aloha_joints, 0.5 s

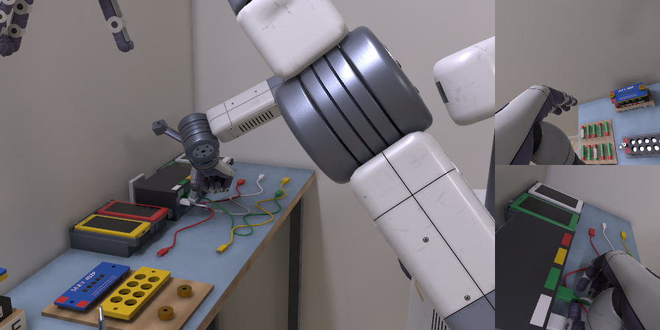R joints -13 127 -15 96 84 -72 137, 423 -667 835, 22 -15 -96, -49 -87 3, 8, tips 18 30 106, 18 62 108, 6 44 74, -10 40 66, -21 39 59. L joints 143 -13 -85 20 94 -105 35, 529 -50 1260, 0 0 -100, -100 0 0, 96, tips 15 12 123, 21 -106 124, 4 -106 125, -13 -107 122, -28 -104 102. Torso joints 466. Base. Camera 364 593 1337, -3 -95 -32, -100 4 0
[2.497, -0.235, -1.483, 0.357, 1.648, -1.833, 0.615, 1.00, 0.015, 0.012, 0.123, 0.021, -0.106, 0.124, 0.004, -0.106, 0.125, -0.013, -0.107, 0.122, -0.028, -0.104, 0.102, -0.226, 2.213, -0.261, 1.671, 1.474, -1.263, 2.390, 0.09, 0.018, 0.030, 0.106, 0.018, 0.062, 0.108, 0.006, 0.044, 0.074, -0.010, 0.040, 0.066, -0.021, 0.039, 0.059, 0.466, 0.000, 0.000, 0.000]

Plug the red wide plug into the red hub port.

[2.498, -0.248, -1.484, 0.329, 1.646, -1.835, 0.600, 1.00, 0.015, 0.012, 0.123, 0.021, -0.106, 0.124, 0.004, -0.106, 0.125, -0.013, -0.107, 0.122, -0.028, -0.104, 0.102, -0.198, 2.217, -0.310, 1.529, 1.565, -1.360, 2.393, 0.15, 0.017, 0.026, 0.106, 0.017, 0.067, 0.108, 0.006, 0.044, 0.075, -0.010, 0.040, 0.065, -0.021, 0.039, 0.059, 0.465, 0.000, 0.000, 0.000]
